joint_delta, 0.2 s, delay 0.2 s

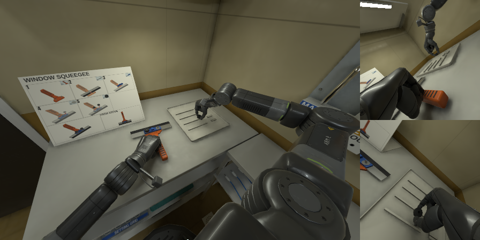R joints 91 94 -88 109 72 -53 28, 442 -498 867, 0 -1 -100, 99 -13 0, 10, tips 14 30 124, 15 65 125, 7 45 62, -10 43 56, -22 42 51. L joints 48 8 -70 105 10 -40 32, 421 -218 831, 32 -52 -79, -41 68 -61, 0, tips 21 -44 80, 17 -51 125, 6 -44 74, -10 -40 66, -22 -39 60. Torso joints 209. Base. Head -39 36. Camera 122 -57 1301, 55 -50 -67, -62 -78 8

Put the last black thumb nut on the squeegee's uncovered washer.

R501386505524484486519490t502514496i502486495m500500500r500500500l500500500 L498500496493501500499500t501501500i499504498m500500501r500500500l500500500 B500500500
